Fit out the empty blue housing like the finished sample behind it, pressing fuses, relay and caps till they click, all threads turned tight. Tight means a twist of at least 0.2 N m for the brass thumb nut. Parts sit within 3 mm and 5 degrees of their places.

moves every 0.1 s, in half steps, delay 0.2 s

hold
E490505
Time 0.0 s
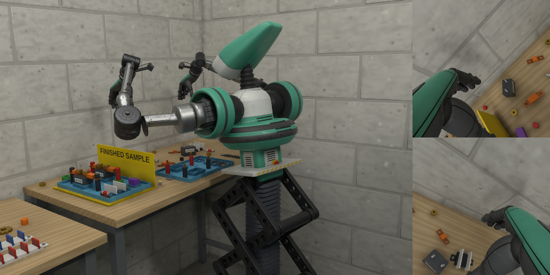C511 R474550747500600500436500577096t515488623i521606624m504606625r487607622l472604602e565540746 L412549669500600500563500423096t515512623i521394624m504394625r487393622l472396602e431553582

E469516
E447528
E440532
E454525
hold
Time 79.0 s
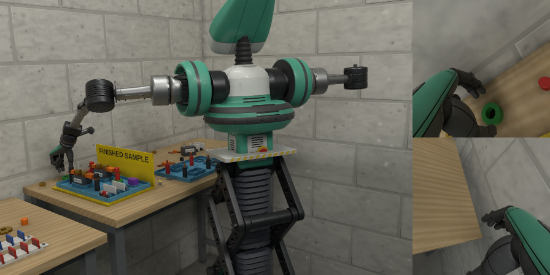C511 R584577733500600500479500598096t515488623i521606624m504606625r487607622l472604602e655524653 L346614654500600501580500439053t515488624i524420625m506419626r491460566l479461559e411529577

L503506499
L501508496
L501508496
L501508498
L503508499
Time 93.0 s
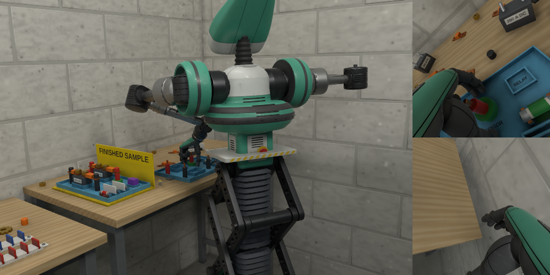C511 R584577733500600500479500598096t515488623i521606624m504606625r487607622l472604602e655524653 L480619692498600501579503439060t514492624i524417625m506417626r490460566l479460559e432538639

L500484500
L500478500
L500470500
L500460500
L494446500
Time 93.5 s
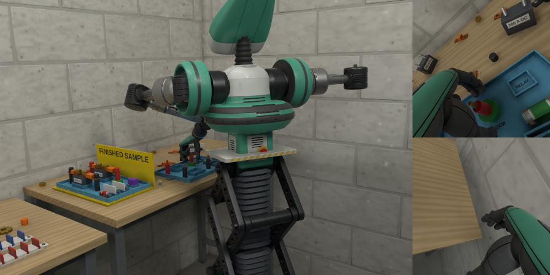C511 R584577733500600500479500598096t515488623i521606624m504606625r487607622l472604602e655524653 L480613692498600502579503439059t515491625i524417625m506417626r490460566l478461559e431536638

L484430502500496500500e484462487
L459436505500488500500e477462478
L426460507498478499500e467476463
L404480509498474499500e466488456
L396486513500472500500e469490458
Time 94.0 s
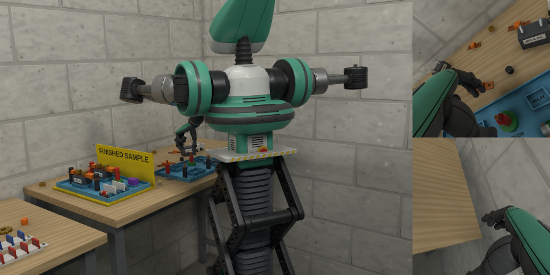C511 R584577733500600499479500598096t515488623i521606624m504606625r487607622l472604602e655524653 L469600693498600501585502448059t515491625i524417625m506417626r490460566l478461559e426529633

L396490513500470500500e474492462
L397492511500470500500e476492463
L398490509500470500500
L398490509500472500500
L397490511500472500500
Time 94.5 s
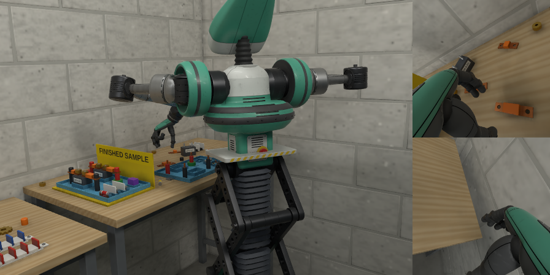C511 R584577733500600500479500598096t515488623i521606624m504606625r487607622l472604602e655524653 L442597696499600500596501473059t515491625i524417625m506417626r490460566l478461559e419527622

L397490511500470500500
L397490511500470500500e496494490
L398490509501472503500e498492495
L399496511501472503500e501498503
L399506510500470500500e504508510
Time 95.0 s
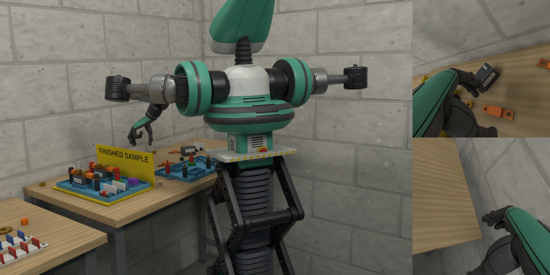C511 R584577733500600500479500598096t515488623i521606624m504606625r487607622l472604602e655524653 L414595699499600500600501499059t515491625i524417625m506417626r490460566l478461559e417526618

L406516510500472500500e509512516
L417524508502476501500e511512522
L435526507501482503500e512514520
L454520503501488503500
L474512500
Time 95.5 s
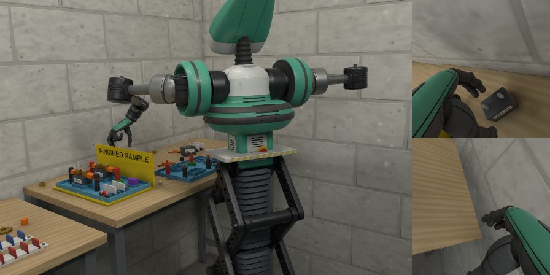C511 R584577733500600500479500598096t515488623i521606624m504606625r487607622l472604602e655524653 L393600701499600500598501520059t515491625i524417625m506417626r490460566l478461559e419529623

L491504501500498500500
L499500502500498500500
L500500500
hold
L501510498
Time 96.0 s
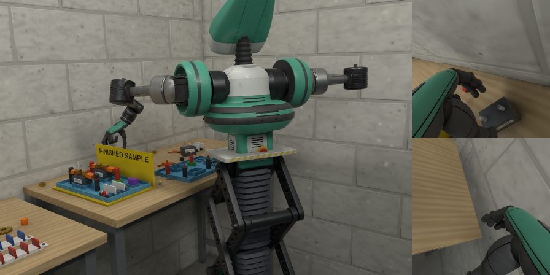C511 R584577733500600500479500598096t515488623i521606624m504606625r487607622l472604602e655524653 L391601701499600500597501523059t515491625i524417625m506417626r490460566l478461559e420530624

L501526496
L501536496
L503534497
L503530499
L501530498
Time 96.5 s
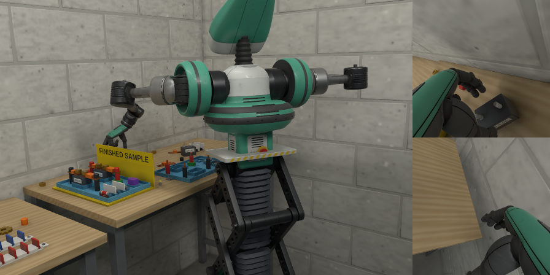C511 R584577733500600500479500598096t515488623i521606624m504606625r487607622l472604602e655524653 L391608701499600500597501522059t515491625i524417625m506417626r490460566l478461559e420533624

L501528498
L501526498
L500518500
hold
L500502500
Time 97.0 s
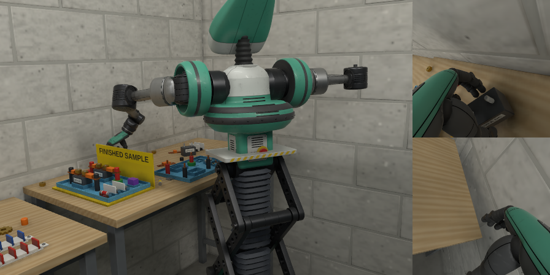C511 R584577733500600500479500598096t515488623i521606624m504606625r487607622l472604602e655524653 L391614700499600500597501523059t515491625i524417625m506417626r490460566l478461559e421536626

hold
Lt500501500i500501500m500501500
Lt500496500i500505500m500505500
hold
Li500505500m500506500
Lt500496500i500505500m500506500
Lt500496500i500505500m500506500
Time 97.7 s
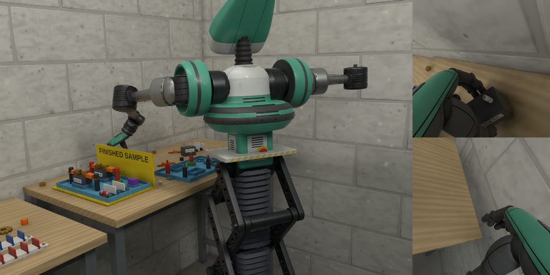C511 R584577733500600500479500598096t515488623i521606624m504606625r487607622l472604602e655524653 L391615701499600500597501523050t515487625i524422625m506423626r490460566l478461559e422536626

Lt500496500i500505500m500506500
Lt500495500i500505500m500501500
Lt500495500i500505500
Lt501492498i499503499m500505498
Lt502477495i498510498m499513496r500499498l501499498
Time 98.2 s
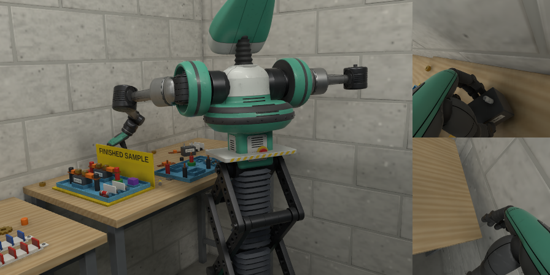C511 R584577733500600500479500598096t515488623i521606624m504606625r487607622l472604602e655524653 L391615700499600500597501523041t515483625i524428626m506426626r490460566l478461559e421536626

Lt504465489i498517495m499519493r500500497
Lt504462488i498519495m499519493l501499497
Lt504461487i498520495m500519493r500500497
Lr500500497l500500498
L500498500r500500497l500500498
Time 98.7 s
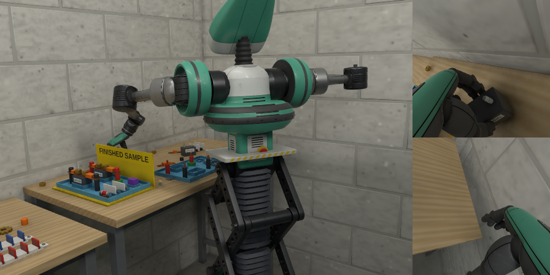C511 R584577733500600500479500598096t515488623i521606624m504606625r487607622l472604602e655524653 L391615701499600500597501523038t515482624i524429625m507429625r490460562l479460556e422537626

Li498519494r500500497l500500498
hold
Lr500499497l500499498
hold
hold
L507488498499502502500r499499499l500499498
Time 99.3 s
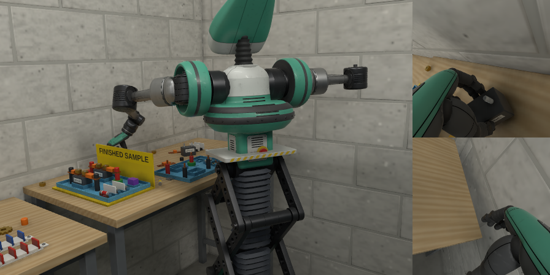C511 R584577733500600500479500598096t515488623i521606624m504606625r487607622l472604602e655524653 L391615701499600500597501523038t515482624i524429625m507429625r491459558l479460553e422537626

L517474494499504502500
L537462487502512501500e479472470
L563458478500520500500m498519493r500499499e475468460
L583458470500528500500e476472458
L593462466498532499500e479478460
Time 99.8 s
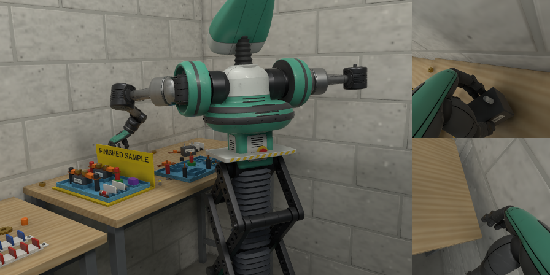C511 R584577733500600499479501598096t515488623i521606624m504606625r487607622l472604602e655524653 L397610699498600501599501516038t515482624i524429625m507429625r490458557l478458551e418532620

L598468464498532499500e483482461
L602476465499534497500e488488470
L605482464499534497500e492492477
L603486463500534500500e495494485
L603488463500534500500e498500493
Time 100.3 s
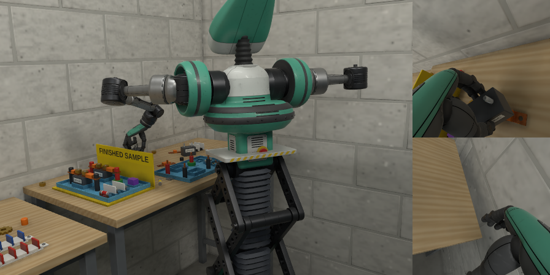C511 R584577733500600499479500598096t515488623i521606624m504606625r487607622l472604602e655524653 L424602689499600501599501484038t515482624i524429625m506429625r490458556l478458551e414528611

L603488463498534499500e500498500
L603494463498536499500e503502508
L602500465498536499500e508504518
L597510467499532497500e511506526
L585522469498528499500e512512530
